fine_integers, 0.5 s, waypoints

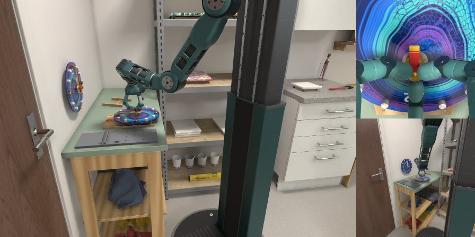R 275 -425 921, 0 1 -100, 74 67 0, 9, tips 0 -13 135, 10 6 135, -12 7 135. Base. Camera 582 684 1330, -41 -83 -38, -89 45 0
27502,-42548,92133,-12664,-28711,-99,898,0,-1304,13544,996,575,13545,-1197,691,13523,0,0,0

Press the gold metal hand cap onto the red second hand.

27505,-42520,91334,-12662,-28720,-90,0,0,363,12228,-1206,-726,11275,1007,-561,11451,0,1,0
